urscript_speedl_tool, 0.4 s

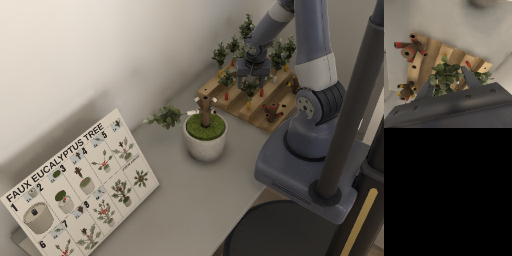R 202 1018 1238, -1 97 22, -100 0 -3, 65. Base. Camera 1173, 0 71 71, 100 1 0

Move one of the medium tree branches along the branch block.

speedl(in_tool([-0.016, 0.059, -0.101, 0.00, 0.00, 0.00]), a=5)
rq_move(127)
set_base([0.000, 0.000, 0.000])
